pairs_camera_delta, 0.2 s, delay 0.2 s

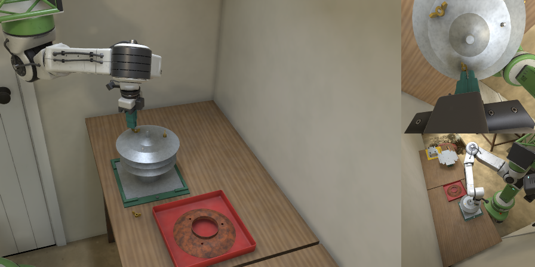R -252 -35 1451, -6 81 58, -32 53 -78, 4. Base. Camera 1044, 6 -81 -58

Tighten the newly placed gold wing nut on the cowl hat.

position x=+12 y=+10 z=+10 rotation rx=+0.1 ry=+0.0 rz=+0.0 grip=+14 | base forward=+0 left=+0 turn_left=+0.0
